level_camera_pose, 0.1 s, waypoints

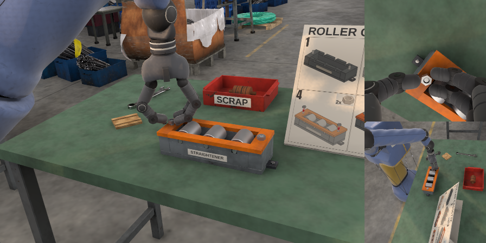R -61 383 830, 0 100 0, 100 0 8, 14, tips 0 -19 158, 15 17 160, -15 18 160. Base. Camera 1306, -4 42 91, 100 8 0
R485596457500600500600500508014t500500500i500500500m500500500 B500500500

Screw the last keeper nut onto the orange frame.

R485596458500600500600500505005t500505500i500496500m500496500
